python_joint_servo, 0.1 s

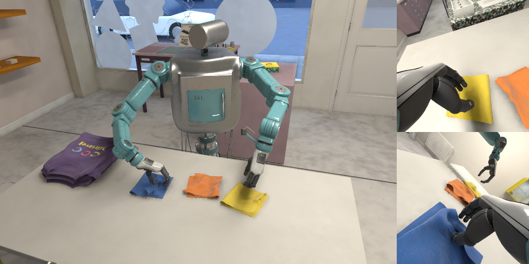R joints 61 40 -53 62 105 -67 -73, 569 -234 827, 4 17 -98, 24 96 18, 39, tips 15 20 124, 22 74 126, 4 74 125. L joints 86 20 -79 48 85 -62 28, 662 128 900, -31 -32 -90, -95 10 29, 34, tips 15 -22 124, 21 -71 125, 4 -71 125. Torso joints 277. Base. Camera 1570 -64 1618, -88 1 -48, 3 100 -4
right.servo_j([1.057, 0.694, -0.927, 1.090, 1.836, -1.162, -1.276])
right.gripper.move(0.039)
right.move_thumb(0.015, 0.020, 0.124)
right.move_index(0.022, 0.074, 0.126)
right.move_middle(0.004, 0.074, 0.125)
left.servo_j([1.507, 0.348, -1.370, 0.836, 1.487, -1.077, 0.497])
left.gripper.move(0.034)
left.move_thumb(0.015, -0.022, 0.124)
left.move_index(0.021, -0.071, 0.125)
left.move_middle(0.004, -0.071, 0.125)
torso.move(0.277)
base.move(0.000, 0.000, 0.000)

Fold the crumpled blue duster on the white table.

right.servo_j([1.079, 0.660, -0.929, 1.036, 1.829, -1.172, -1.292])
